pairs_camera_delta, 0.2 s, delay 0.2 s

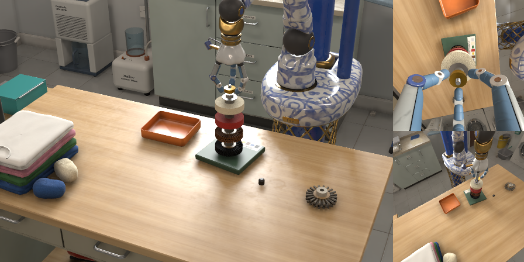R 105 -137 1857, 1 85 52, 95 -17 25, 42, tips 0 -29 147, 25 15 147, -25 15 147. Base. Camera 1105, -2 -86 -52

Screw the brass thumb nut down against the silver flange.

position x=+0 y=+0 z=+0 rotation rx=-0.1 ry=-20.2 rz=-12.6 grip=-28 thumb thumb_x=+0 thumb_y=+17 thumb_z=-6 index index_x=-20 index_y=-12 index_z=-9 middle middle_x=+19 middle_y=-11 middle_z=-8 | base forward=+0 left=+0 turn_left=+0.0
